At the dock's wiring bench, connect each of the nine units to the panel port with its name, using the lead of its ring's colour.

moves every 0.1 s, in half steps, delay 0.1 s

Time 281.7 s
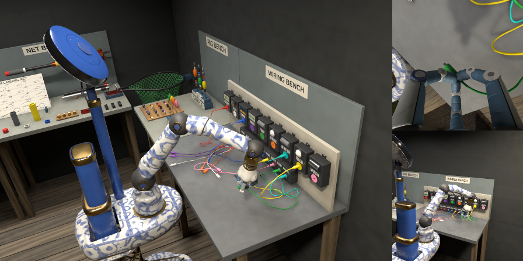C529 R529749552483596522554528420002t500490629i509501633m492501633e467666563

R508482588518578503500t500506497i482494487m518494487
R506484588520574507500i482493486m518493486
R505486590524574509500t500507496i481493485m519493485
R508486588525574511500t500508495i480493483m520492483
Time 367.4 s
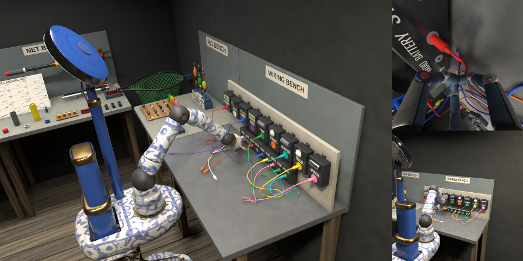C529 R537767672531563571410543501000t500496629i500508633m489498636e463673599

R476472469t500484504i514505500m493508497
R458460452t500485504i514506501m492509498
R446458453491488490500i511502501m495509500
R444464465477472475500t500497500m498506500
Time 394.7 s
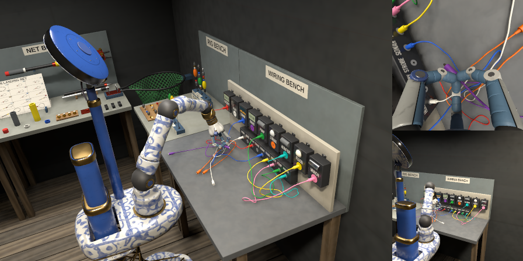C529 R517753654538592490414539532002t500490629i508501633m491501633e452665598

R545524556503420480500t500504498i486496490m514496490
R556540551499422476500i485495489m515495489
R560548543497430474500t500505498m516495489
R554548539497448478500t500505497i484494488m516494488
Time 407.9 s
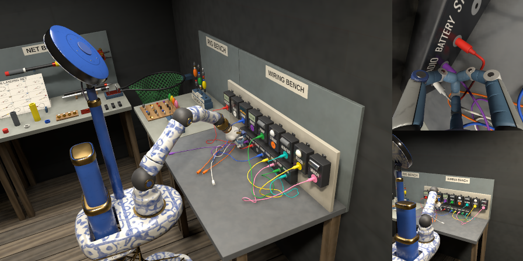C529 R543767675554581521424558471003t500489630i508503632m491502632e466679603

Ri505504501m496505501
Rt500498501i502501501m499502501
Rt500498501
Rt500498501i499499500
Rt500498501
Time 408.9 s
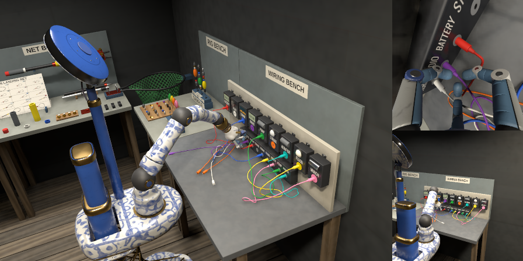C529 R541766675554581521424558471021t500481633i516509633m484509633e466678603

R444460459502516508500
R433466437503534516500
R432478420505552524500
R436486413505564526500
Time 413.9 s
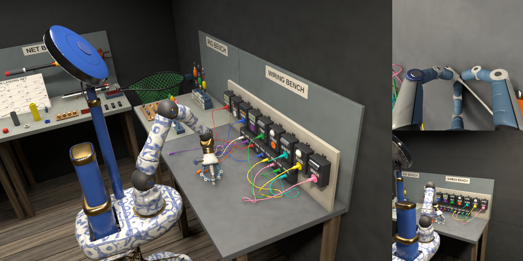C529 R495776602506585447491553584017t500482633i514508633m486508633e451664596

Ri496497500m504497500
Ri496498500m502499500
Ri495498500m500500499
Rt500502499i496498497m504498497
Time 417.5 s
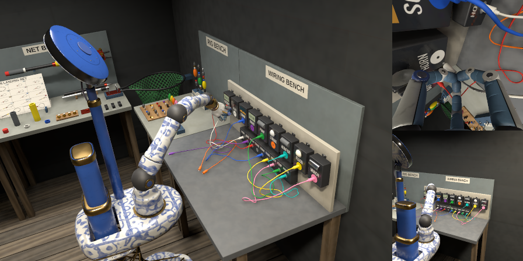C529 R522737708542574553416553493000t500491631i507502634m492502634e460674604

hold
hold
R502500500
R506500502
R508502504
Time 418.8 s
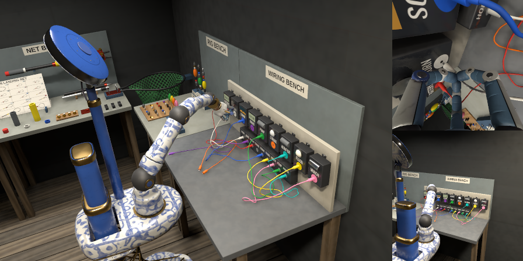C529 R526737710542573553416553493000t500491631i507502634m492502634e463678606

R510500503t500510493
R512500503
R516500505
R518502505m521490482
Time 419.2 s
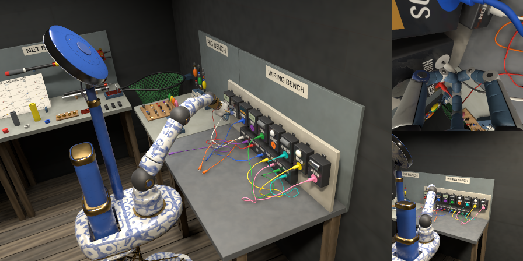C529 R527737711542574553416553493000t500492630i507503634m492503634e463679606

R522502505i479489481
R524502505
R526504505
R530504506t500508494
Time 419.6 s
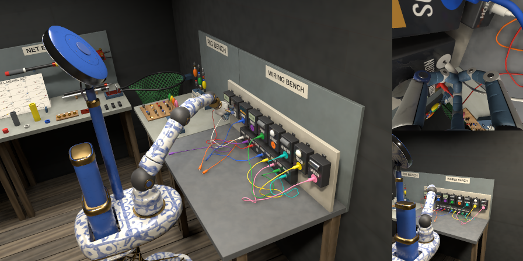C529 R527737712541574554415553493000t500494630i508505634m492505634e464680607

R532504506m521487482
R504504500500500500500 B500500500
R502504500
Ri478487481
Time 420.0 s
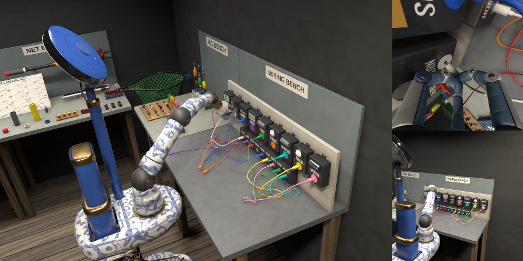C529 R527737712541574554415553493000t500495630i508505634m492505634e464680607

hold
hold
Rm521488481
hold
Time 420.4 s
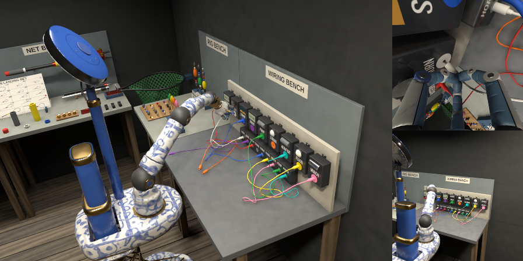C529 R527737712541574554415553492000t500494630i508504635m492504634e464680607

R506502498
R502502496
R498500496
R496500498
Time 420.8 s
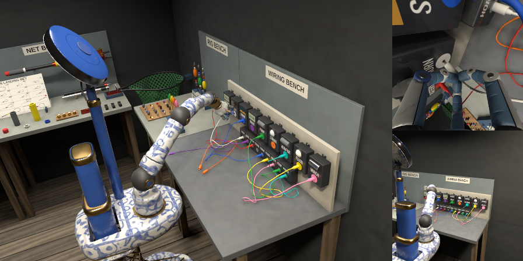C529 R527737711541574554415553493000t500493630i508503635m492503634e463679607

R496500498t500509493i478489480
R496500498
hold
hold
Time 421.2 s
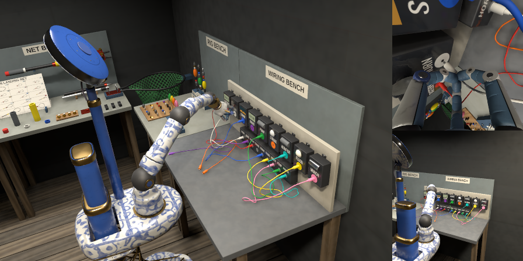C529 R526737711541574554415553493000t500493631i508502635m492503634e463678606

hold
R494500496
R489500489
R485500487
R487500489500502500500
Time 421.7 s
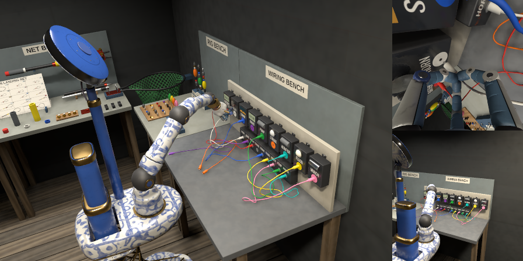C529 R524737710541574554415553493000t500493631i508502635m492502634e462676605

R492500494
hold
hold
hold
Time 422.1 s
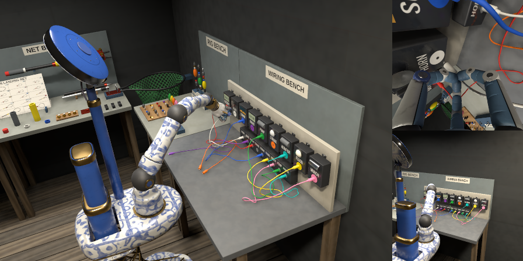C529 R523737709542574553415553493000t500493631i508502635m492502634e461675604

hold
R502500502
R506498504500498500500
R510498505500498498500
R510498503
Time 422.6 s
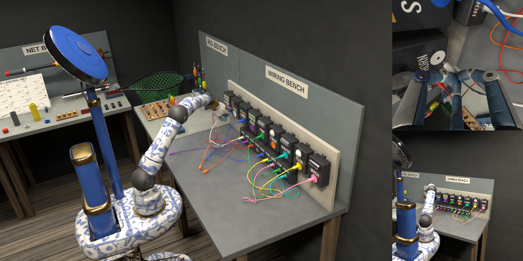C529 R524737709542573554416553493000t500493631i508502635m492502634e461676605

R508500504
R510498505500498500500
R508498504
hold
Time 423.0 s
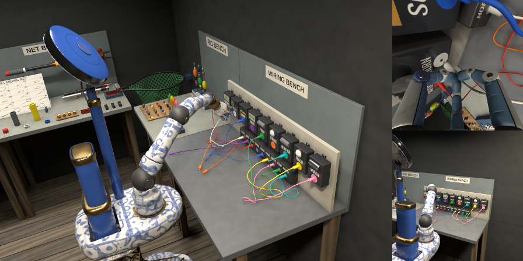C529 R526737710541573554416553492000t500493631i508502635m492502634e462677605

R502500500
R504500500
R504498500
R504498502
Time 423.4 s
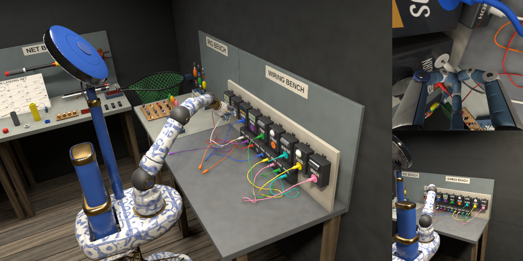C529 R526737711541573554416553492000t500493631i508502635m492502634e463678606

hold
R504502500
R504500500
hold
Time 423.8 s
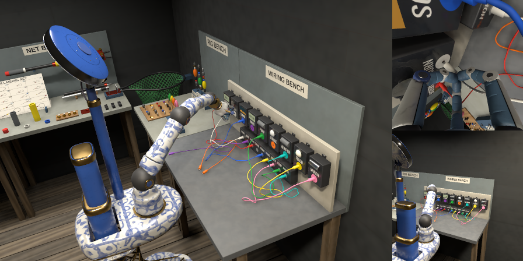C529 R527737711541573554416553492000t500493631i508502635m492503634e464678606

R506500502
hold
R500500500
hold
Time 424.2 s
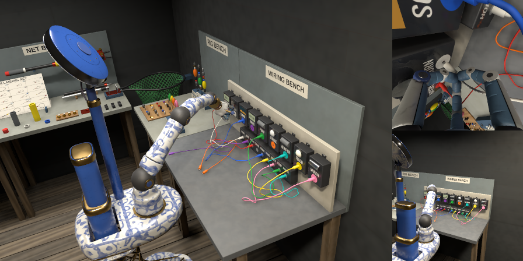C529 R527737711541573554416553492000t500493631i508502635m492503634e464679606

hold
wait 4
R500500498502500500500
R502500498
R504498500
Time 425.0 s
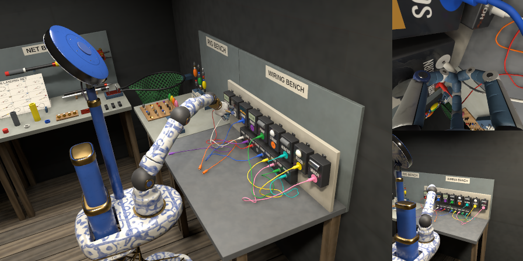C529 R527737711541573554416554492000t500493631i508502635m492503634e464678605

R506500502
R508500504
R512500505
R512500505
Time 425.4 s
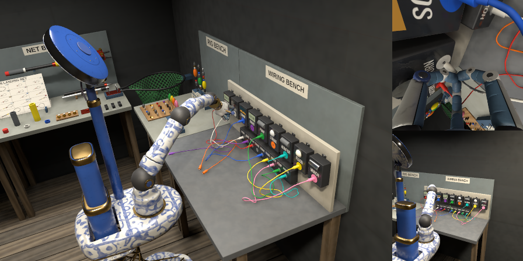C529 R528737711541573555416553492000t500493631i508503635m492503634e464679606

R512500503
R514500503
R516500505
R518502505
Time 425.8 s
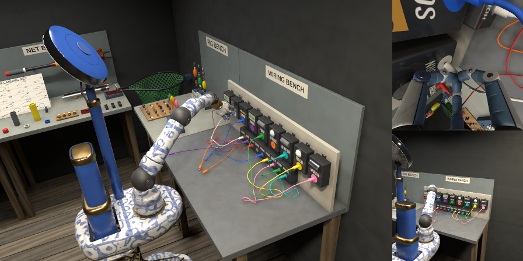C529 R528737711541573555416553492000t500493630i508503635m492503634e465680606

R516502505
R518500507
R520502507
R522502509m521488481
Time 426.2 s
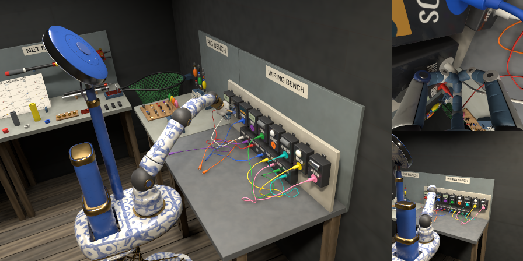C529 R529737712541573554416553492000t500494630i508504635m492504634e465681607

R524502509
R524502509
R526502509
R527502511
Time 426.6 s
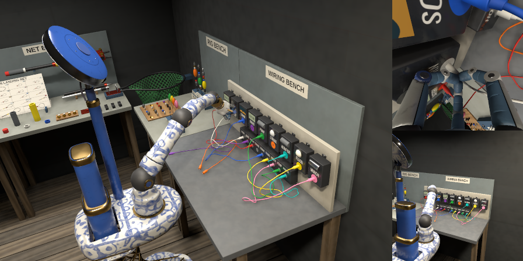C529 R530737712541573554416553492000t500495630i508506635m493506634e466682608

R529502512
R506504502500500500500
hold
hold
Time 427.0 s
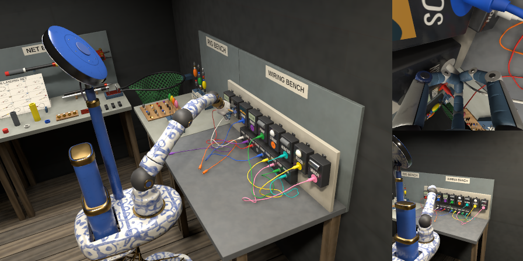C529 R530737712540574554415553491000t500495630i508505634m493505634e466682607

hold
hold
hold
R506502502502502494500
R504502500
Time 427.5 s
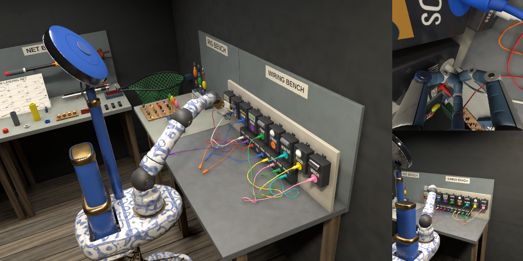C529 R530737712542573554416554492000t500495630i508505634m493505634e465681607

R502502500502502496500
R502502500
R502500500
hold
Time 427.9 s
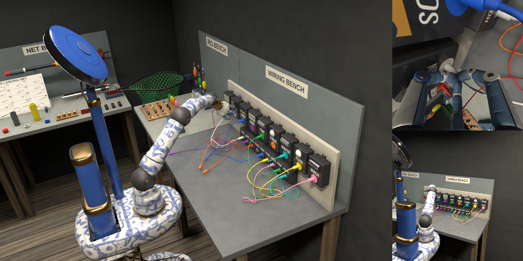C529 R529737712543572555417555493000t500494630i508503635m492504634e464680607

hold
R502500500
R500500500
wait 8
Rt500505495i483492485m516492486
Rt500497499i496499493m504499494
Rt500490502i506505497m494505498
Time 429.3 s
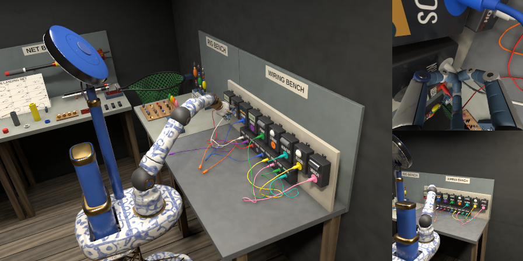C529 R529737711543572555417555493000t500493630i508503635m492503634e464679607

Rt500490503i508507498m492507499
Ri508508500m491508500
Rt500494502i505504501m494504501
Rt500498500m498501500
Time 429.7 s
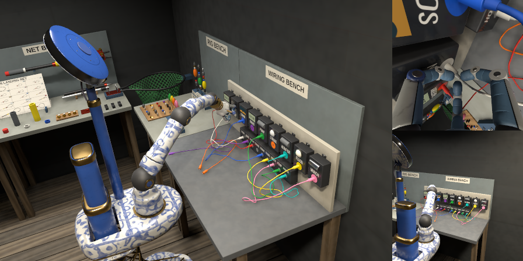C529 R529737711543572555417555493017t500483632i514508632m486508632e464679607

Ri500499501
Ri499499500m501499500
Rt500501500
hold
R498498498
R492490492
R485482483
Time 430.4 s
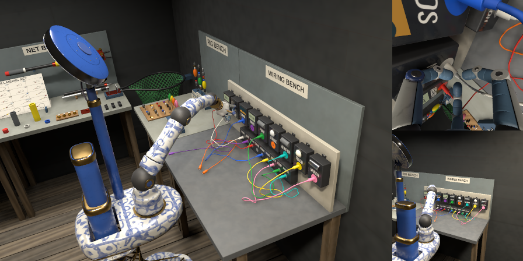C529 R529737711543572555417555493020t500482632i516509632m485509632e463678606

R468476464500506508500
R451476445497516518500
R440490431494532532500
R438510423492546544500
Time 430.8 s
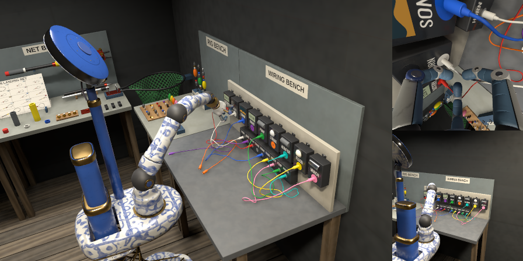C529 R523733704542574552414550498020t500482632i516509632m485509632e459671601

R442522423489558550500
R448528425485564549500
R450530429484568547500
R455532432480572543500
